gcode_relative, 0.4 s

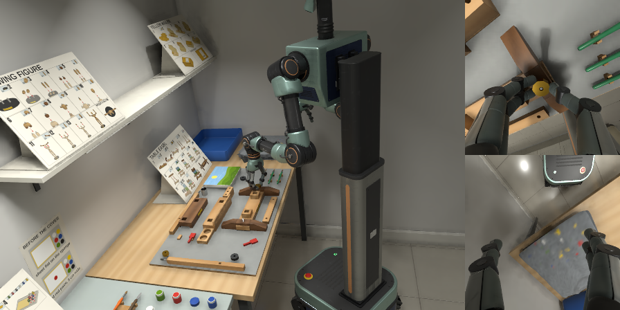R 433 -238 162, 0 0 -100, 0 100 0, 126, tips 0 -75 146, 12 74 147, -12 74 147. L 276 275 64, 0 0 -100, -1 -100 0, 18, tips 0 18 145, 12 -18 146, -12 -18 146. Base. Camera -980 1276 992, 74 -52 -42, -62 -77 -15

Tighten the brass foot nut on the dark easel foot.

T2 G91 G1 X-1.2 Y0.2 Z0.2 A0.0 B0.0 C-47.4 S3.3
T2 M100 (thumb) 0.0 1.1 0.1
T2 M100 (middle) 0.0 -1.1 0.1
